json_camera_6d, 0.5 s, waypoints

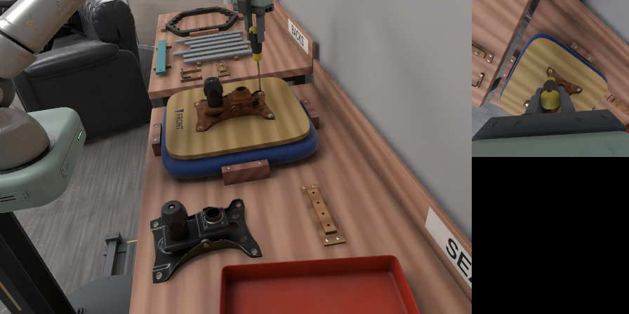R 57 -347 1093, 11 81 58, 72 34 -61, 31. Base. Camera 624, -11 -81 -58
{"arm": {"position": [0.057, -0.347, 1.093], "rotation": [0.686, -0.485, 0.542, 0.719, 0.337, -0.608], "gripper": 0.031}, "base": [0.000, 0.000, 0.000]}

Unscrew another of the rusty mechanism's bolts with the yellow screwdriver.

{"arm": {"position": [0.058, -0.340, 1.097], "rotation": [0.400, -0.571, 0.717, 0.909, 0.151, -0.388], "gripper": 0.021}, "base": [0.000, 0.000, 0.000]}
